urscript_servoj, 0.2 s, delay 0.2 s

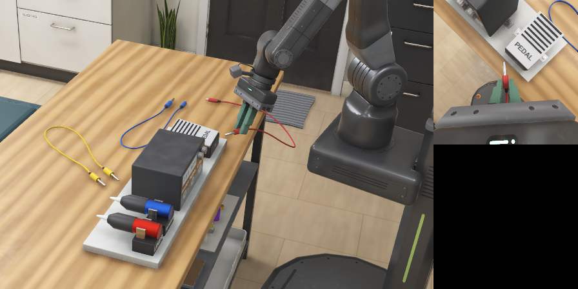R joints -49 24 122 15 16 -27, 324 234 93, 16 29 -94, 89 -47 1, 12. Torso joints 466. Base. Camera -295 1635 962, 38 -77 -52, -87 -48 8
servoj([-0.8562, 0.4196, 2.1252, 0.2688, 0.2733, -0.4786])
rq_move(226)
set_torso([0.466])
set_base([0.000, 0.000, 0.0000])

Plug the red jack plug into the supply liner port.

servoj([-1.0094, 0.4487, 2.1962, -0.2110, 0.1595, 0.2907])
rq_move(255)
